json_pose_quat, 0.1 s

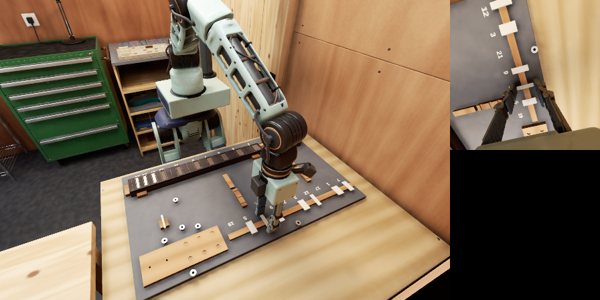R 624 -8 40, 0 0 -100, 100 -5 0, 45. Base. Camera 879 -261 561, -69 35 -64, 46 89 -1
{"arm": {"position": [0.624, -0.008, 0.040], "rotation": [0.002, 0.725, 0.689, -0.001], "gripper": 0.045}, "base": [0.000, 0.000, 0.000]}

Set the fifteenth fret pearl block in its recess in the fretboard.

{"arm": {"rotation": [0.003, 0.725, 0.689, 0.000], "gripper": 0.038}}
